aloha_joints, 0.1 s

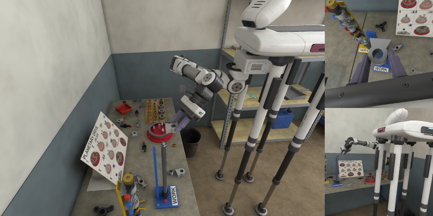R joints 1 109 -76 113 -112 92 86, 592 440 411, 63 33 -71, 46 -89 0, 36. Torso joints 659. Base. Camera 590 980 845, 8 -84 -54, -100 -7 -3
[0.013, 1.906, -1.328, 1.972, -1.954, 1.601, 1.492, 0.32, 0.659, 0.000, 0.000, 0.000]

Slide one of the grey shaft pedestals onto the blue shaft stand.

[0.007, 1.905, -1.334, 1.962, -1.958, 1.598, 1.491, 0.23, 0.659, 0.000, 0.000, 0.000]
